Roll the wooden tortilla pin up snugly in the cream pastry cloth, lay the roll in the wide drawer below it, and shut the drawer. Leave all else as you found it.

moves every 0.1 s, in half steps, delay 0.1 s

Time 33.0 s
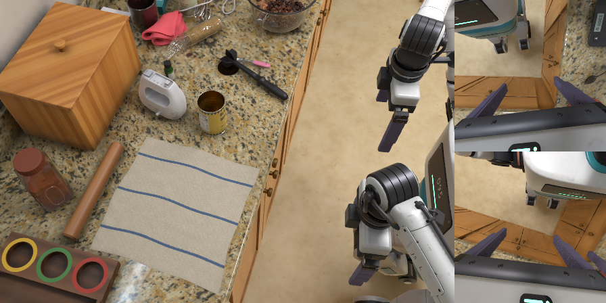C558 R580711400500600500486500401128e617666462 L557721331500600500486500401128e588670264

hold
B504500497
B513500491
B527500483
B539499474
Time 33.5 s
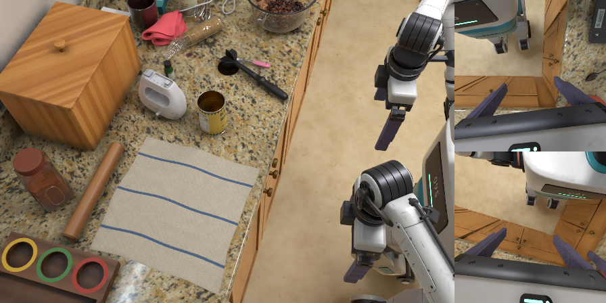C558 R576711402499600500483500401128e614666463 L551721334500600500483500401128e580670267

B549498467
B556498462
L499500503 B561498460
B562498459
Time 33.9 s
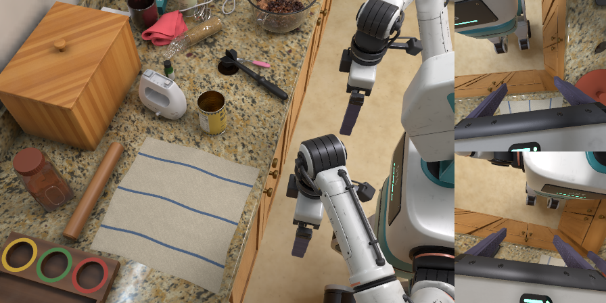C558 R557711415500600500472500404128e602666471 L525721349500600500472500404128e547670279

R501500502 B560498460
B554498463
B547498469
B537499475
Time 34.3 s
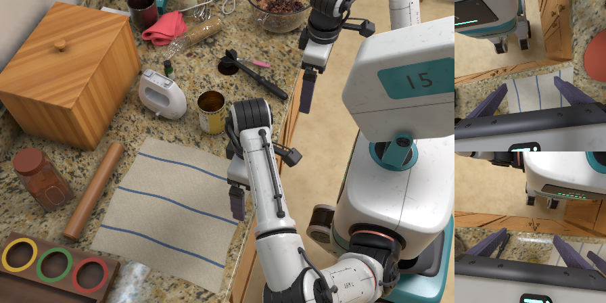C558 R540711429500600500461500408128e591666480 L500721368500600500461500408128e514670296

B525500483
R501500497 L503500497 B511500492
hold
hold
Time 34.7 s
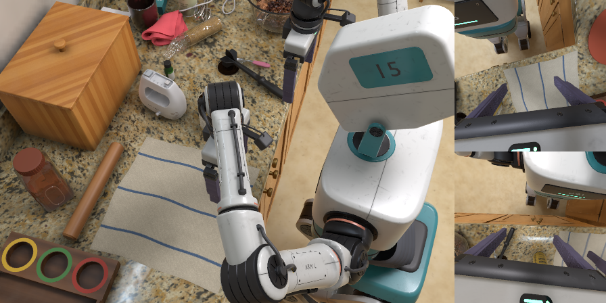C558 R536711434500600500459500409128e588666483 L494721374500600500458500409128e505670301

L500498500
hold
hold
hold
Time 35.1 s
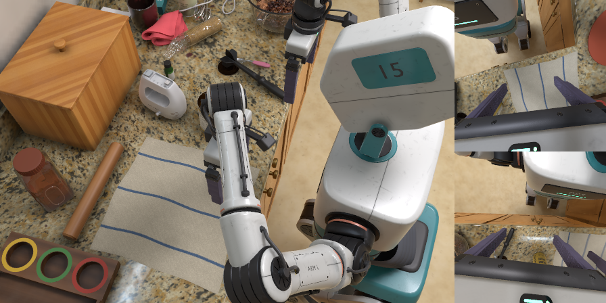C558 R536711433500600500459500409128e589666483 L494721374500600500459500409128e506670301

L488502502500506500460
L472506504499514503460
L447514506498526505460
L426518511498536507500
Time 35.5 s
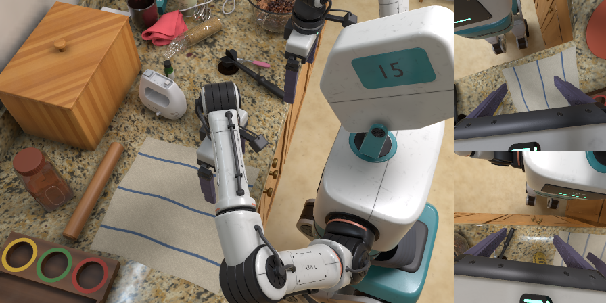C558 R536711433500600500459500409128e589666483 L488722374498600499449499414107e502672303

L412520514496542508463e469518526
L405520514496546508500e472516529
L403520515497546510500
L403522513497546510500
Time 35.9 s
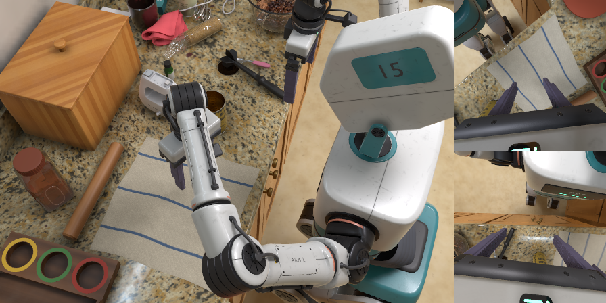C558 R536711434500600500459500409128e589666483 L467727377493600498423494436070e495676309

L403522515497546510500
L403520515498546511500e474522528
L402520515498548511500e478520529
L402520517497548510500e478522533
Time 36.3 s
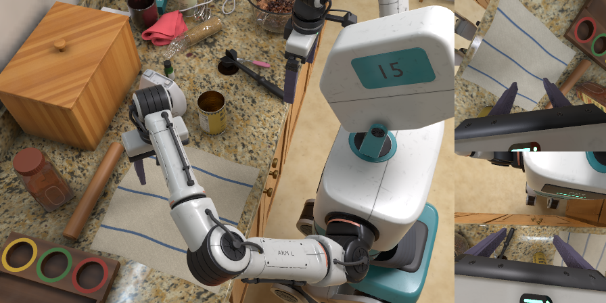C558 R536711433500600500459500409128e589666483 L446731381487599500406487468070e489682316

L404520517497546510500e476526536
L404520517498546511500e477528538
L403520515498546511500e479528543
L404520517498546511500e481530549
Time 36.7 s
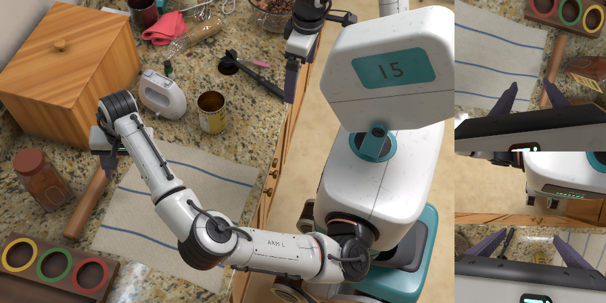C558 R536711433500600500459500409128e589666483 L425736384481598503402481502070e484688325

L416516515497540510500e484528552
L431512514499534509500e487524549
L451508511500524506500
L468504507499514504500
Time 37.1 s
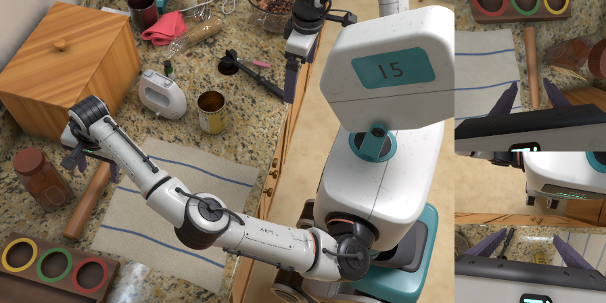C558 R536711433500600500459500409128e589666483 L410740387479597507407478528070e481694336

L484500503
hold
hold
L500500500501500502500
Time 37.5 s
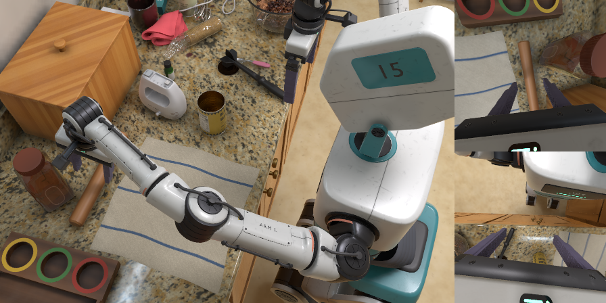C558 R536711433500600500459500409128e589666483 L408740387478597507408476530070e481695338

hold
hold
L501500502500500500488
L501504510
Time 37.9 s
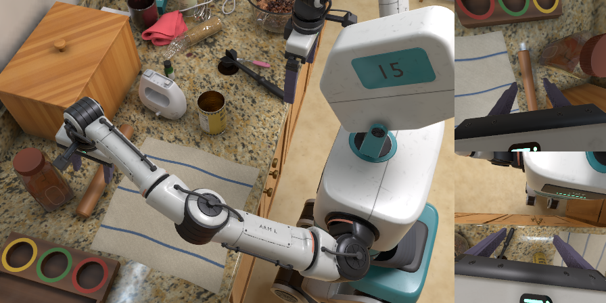C558 R536711433500600500459500409128e589666483 L408740387477597507408476530070e481695338

L505512521
L509524539
L510532552
L507540550
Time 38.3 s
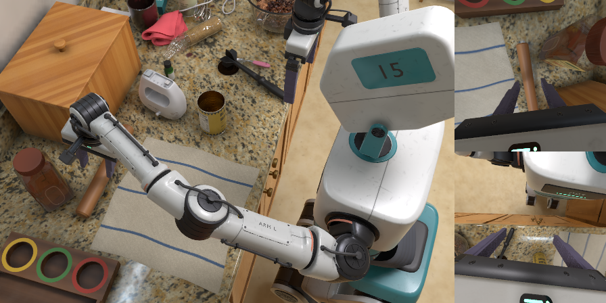C558 R536711433500600500459500409128e589666483 L410744395477597507408476530058e481697342

L504544541
L498546524
L491546512
L493536505
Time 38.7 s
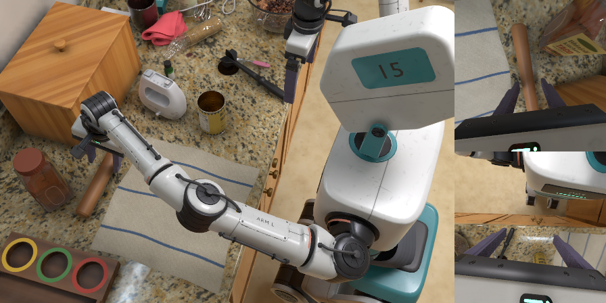C558 R536711433500600500459500409128e589666483 L410754401477597507408476530058e480702346

L494522502
L497512499
L497504499
hold
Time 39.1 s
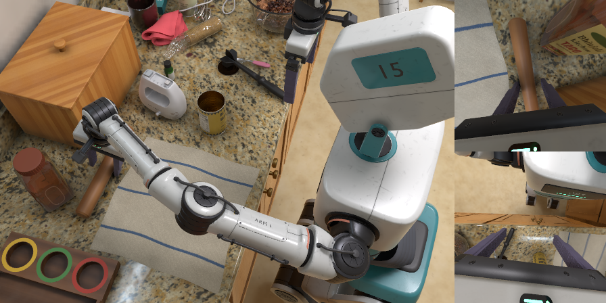C558 R536711433500600500459500409128e589666483 L409757401477597507408476530058e479703346

L500502500500500500470
hold
hold
hold
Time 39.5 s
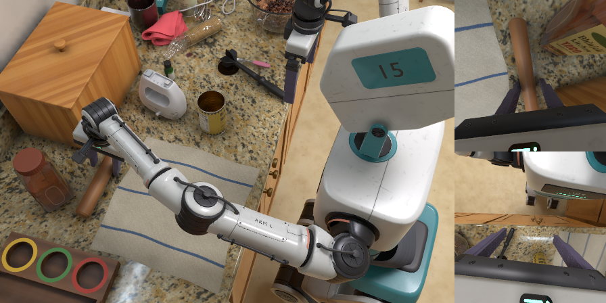C558 R536711433500600500459500409128e589666483 L409758401477597507408476530038e479704346

hold
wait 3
L501490497
L506480494e504482492
L517468488499500498500e507472483
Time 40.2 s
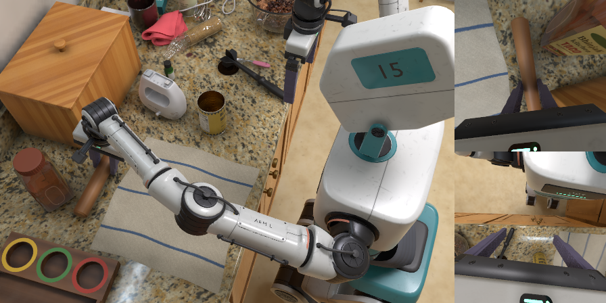C558 R536711434500600500459500409128e588666483 L410756401477597507408476530037e479702345

L531462481498500494500
L551466470496500489500
L568478457494502483500
L576492450495504479500
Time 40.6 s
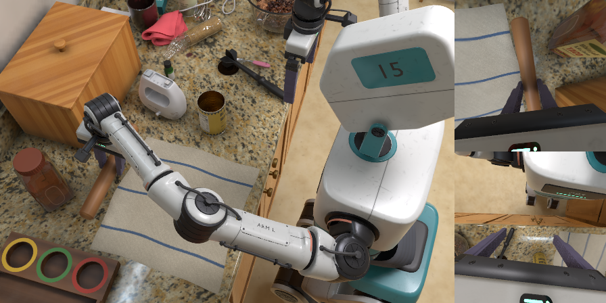C558 R536711434500600500459500409128e589666483 L420750394484599505406484531037e480696336

L578504450494502477500e502490444
L570512457493502479500e503494454
L558518465494502483500e501500461
L542524475
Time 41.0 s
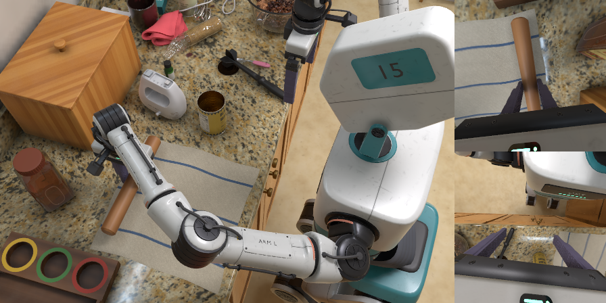C558 R536711434500600500459500409128e589666483 L435752384498600501406498533037e480695324

L528528482499500496500
L518524490
L511514494
L505506496
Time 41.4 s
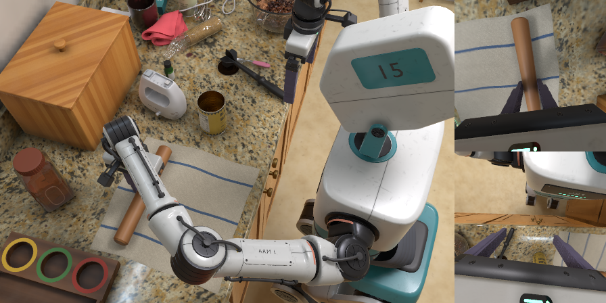C558 R536711433500600500459500409128e589666483 L439757382500600500406500533037e480696319

hold
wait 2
L501498502500500500515
hold
hold
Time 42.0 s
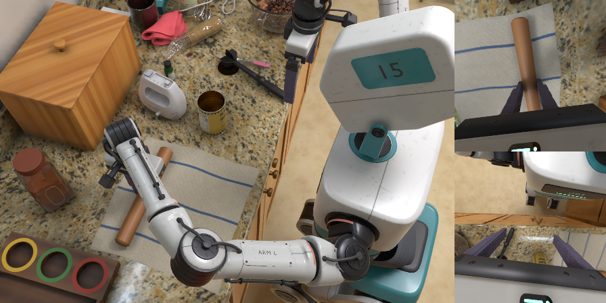C558 R536711434500600500459500409128e589666483 L439757381500600500406500533037e480697319

hold
L500500500
hold
L500496500
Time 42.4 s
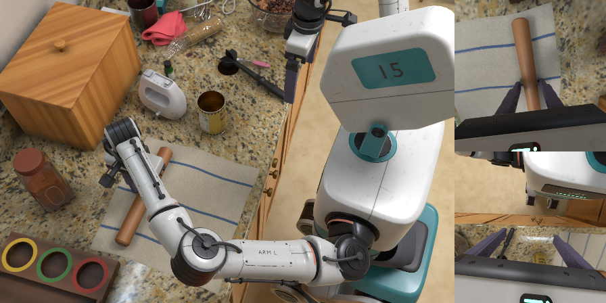C558 R536711433500600500459500409128e589666483 L439757382500600500406500533052e480697319

L500486500
L500470500
L497454499
L489452504500500500476
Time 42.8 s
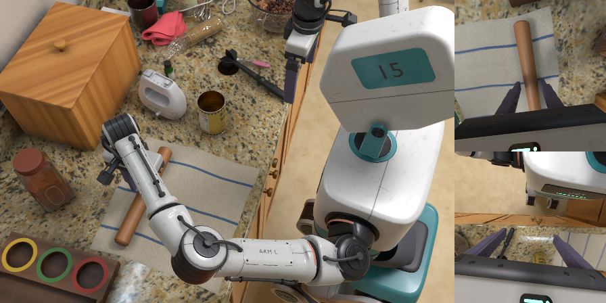C558 R536711433500600500459500409128e589666483 L439751381500600500406500533052e481695320

L474466509
L457488515
L443510520e495510565
L447528518
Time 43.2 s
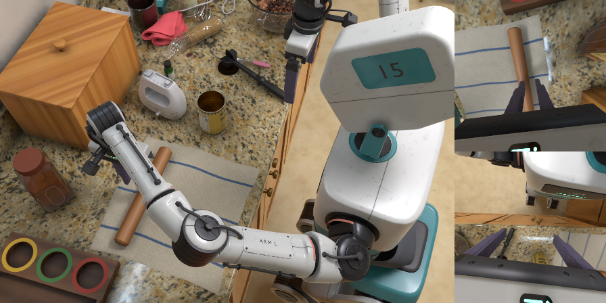C558 R536711433500600500459500409128e589666483 L430747385501600500406501533028e480695331

L462540513
L477544508
L487534505
L494520502
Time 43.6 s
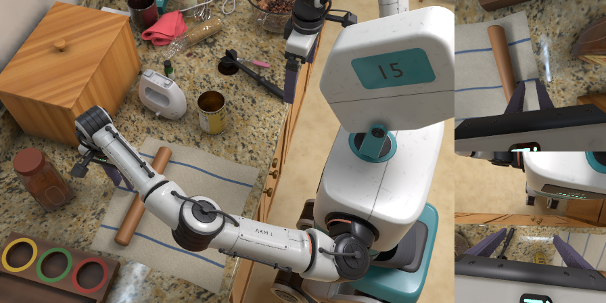C558 R536711433500600500459500409128e589666483 L425756387501600500406501533028e479700336

hold
hold
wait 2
L500502500
L500510500
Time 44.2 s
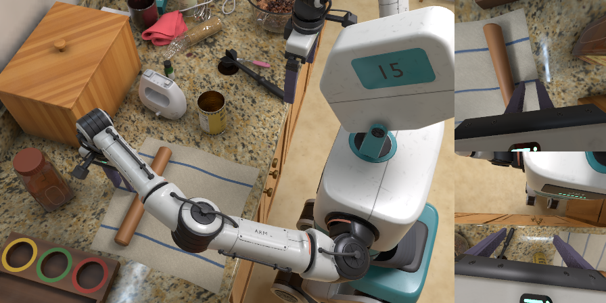C558 R536711433500600500459500409128e589666483 L424757387500600500406500533028e478700335

L498518501
L498518501
L500514500
L500512500
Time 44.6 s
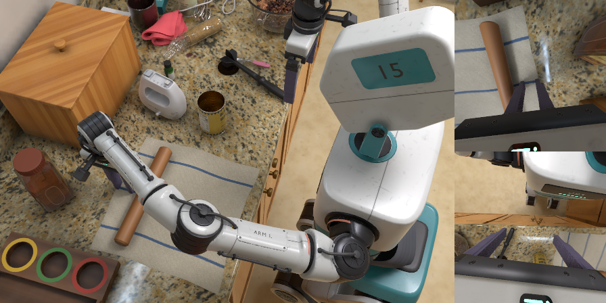C558 R536711433500600500459500409128e588666483 L424760387500600500406500533028e478702335

hold
hold
L500510500499500498493
L502510499
L504510499500500500490
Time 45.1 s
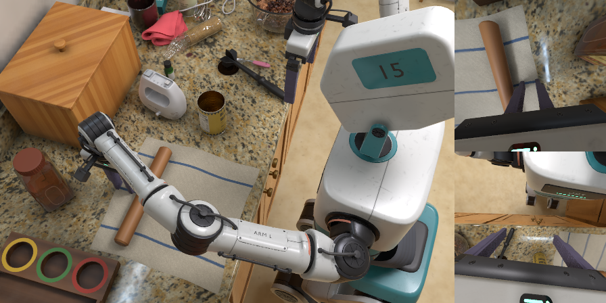C558 R536711433500600500459500409128e589666483 L424760387500600500406500533028e478702335

L506510498
L508510497499500498490
L506508498499500498492
L506508498499500498492
